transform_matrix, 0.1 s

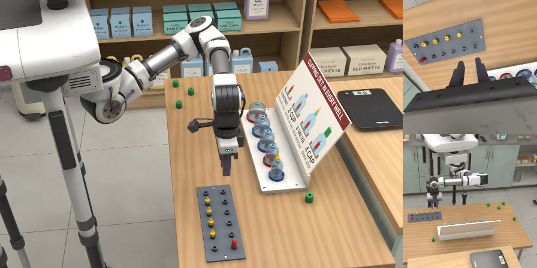R 514 -284 123, 1 0 -100, 22 98 0, 26. Base. Camera 163 -1193 991, 24 76 -61, 95 -31 -2
matrix: -0.976 0.217 0.005 0.514 0.217 0.976 -0.004 -0.284 -0.006 -0.002 -1.000 0.123; gripper: 0.026
base: 0.000 0.000 0.000

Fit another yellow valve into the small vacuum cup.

matrix: -0.976 0.218 -0.001 0.474 0.218 0.976 -0.006 -0.290 -0.001 -0.006 -1.000 0.095
